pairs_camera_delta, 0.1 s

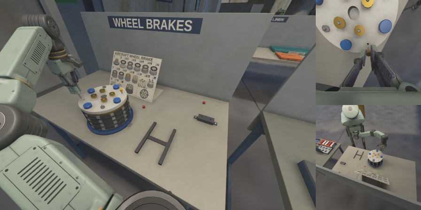R -389 -75 538, 0 77 64, -11 64 -76, 12. Base. Head -8 40. Camera 509, 0 -77 -64

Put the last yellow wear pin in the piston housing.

position x=+3 y=+2 z=+1 grip=-3 | base forward=+0 left=+0 turn_left=+0.0
